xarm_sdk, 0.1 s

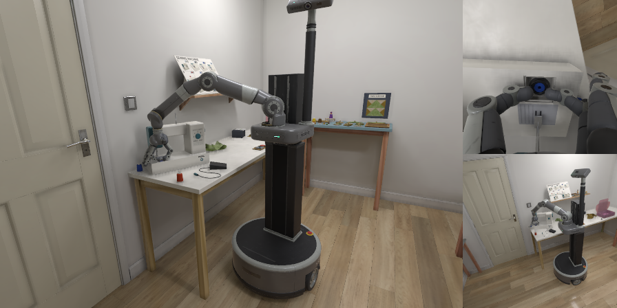R 444 -585 78, 0 0 -100, 95 -31 0, 19, tips 0 -24 158, 30 105 172, 0 19 160, -30 100 174. Base. Camera 1328 750 533, -74 -62 -27, -64 77 -3
arm.set_servo_cartesian([444.0, -585.0, 77.8, -180.0, 0.2, 71.9])
arm.set_gripper_position(108)
arm.move_thumb(0.0, -23.7, 158.4)
arm.move_index(30.3, 105.5, 171.9)
arm.move_middle(0.0, 19.0, 160.2)
arm.move_ring(-30.3, 100.0, 173.9)
base.move(0.0, 0.0, 0.0)

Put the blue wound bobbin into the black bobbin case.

arm.set_servo_cartesian([444.2, -584.7, 79.2, -180.0, 0.1, 71.8])
arm.move_thumb(0.0, -23.7, 159.4)
arm.move_index(30.3, 109.7, 169.3)
arm.move_middle(0.0, 19.4, 160.3)
arm.move_ring(-30.3, 100.1, 173.8)
